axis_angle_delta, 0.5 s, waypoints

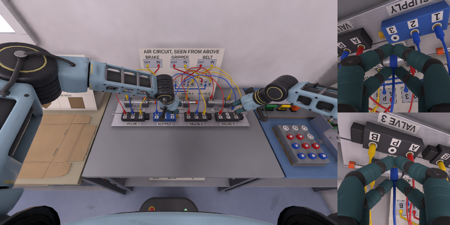R 526 -327 127, 37 15 -92, -33 94 2, 0, tips 19 -5 131, 19 8 131, -19 10 131, -19 -9 131. L 528 -14 126, 37 -13 -92, 34 94 0, 0, tips 19 6 131, 19 -7 131, -19 -9 131, -19 9 131. Base. Head 0 53. Camera 129 -3 624, 60 0 -80, 0 -100 0

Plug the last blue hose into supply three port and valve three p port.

right position: 0.8 -0.1 -2.9; rotation: -0.14 -0.94 0.30 2.0; thumb: 0.0 0.4 -0.2; index: 0.0 -0.4 -0.2; middle: 0.0 -0.7 -0.3; ring: 0.0 0.6 -0.2
left position: 0.8 -0.3 -2.9; rotation: -0.21 -0.98 -0.03 2.0; thumb: 0.0 -0.3 -0.2; index: 0.0 0.6 -0.2; middle: 0.0 0.8 -0.3; ring: 0.0 -0.8 -0.3
base: 0.0 0.0 0.0
head: 0.1 -0.1
